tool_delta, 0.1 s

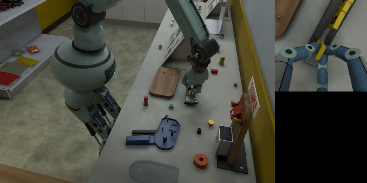R 250 646 849, 2 95 31, 97 6 -24, 3, tips 0 -11 146, 6 7 143, -5 7 143. Base. Camera 704, 0 62 79, 100 0 0

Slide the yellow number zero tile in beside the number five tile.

R505500503500500500505t500520487i482487486m518486485 B500500500
